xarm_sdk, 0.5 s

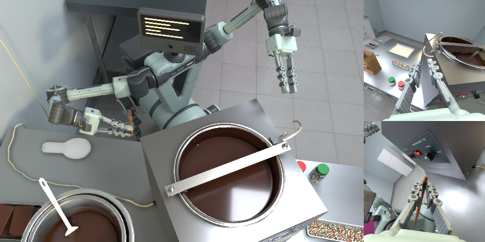R 314 -407 1170, 60 70 -39, 18 -59 -78, 10. L 621 22 1405, 80 -47 -38, -33 -87 37, 19. Camera 891 -621 2200, -40 33 -85, 62 79 1
right.set_servo_cartesian([314.5, -407.5, 1170.4, -116.5, -28.9, -27.2])
right.set_gripper_position(76)
left.set_servo_cartesian([620.6, 22.3, 1404.7, 135.8, -58.1, 18.4])
left.set_gripper_position(139)

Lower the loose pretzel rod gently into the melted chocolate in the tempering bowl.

right.set_servo_cartesian([380.1, -366.0, 1297.8, -97.2, -29.1, -27.3])
right.set_gripper_position(57)
left.set_servo_cartesian([620.7, 22.4, 1404.8, 135.8, -58.1, 18.4])
